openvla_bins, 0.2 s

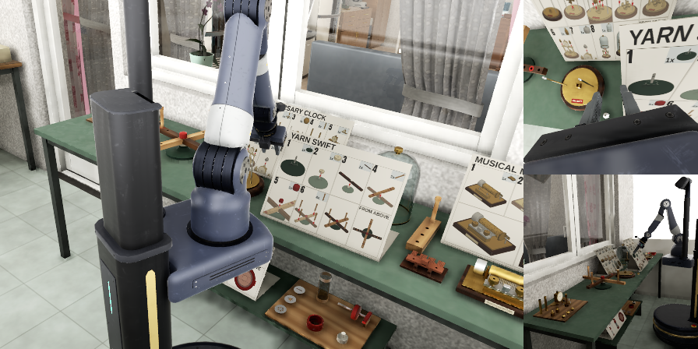R 31 -81 1492, 13 47 87, 95 18 -24, 36. Base. Camera 1529, 6 -89 -44

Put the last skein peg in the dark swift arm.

128 128 128 128 128 128 83 136 104 128
